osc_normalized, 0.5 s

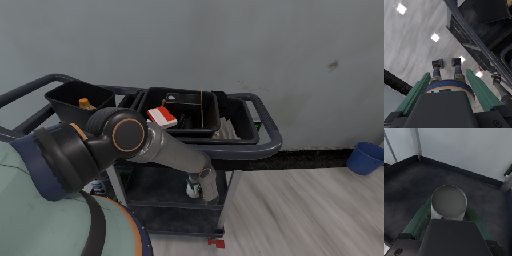R 118 -608 587, 77 -42 -49, -47 -88 1, 63. L 346 -34 1226, 0 0 -100, 0 -100 0, 80. Camera -233 -112 1408, 48 -63 -61, -76 -64 5

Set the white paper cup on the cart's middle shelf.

[0.000, -0.005, -0.036, 0.000, 0.000, 0.000, -0.54, 0.001, 0.001, -0.034, 0.000, 0.000, 0.000, -1.00]
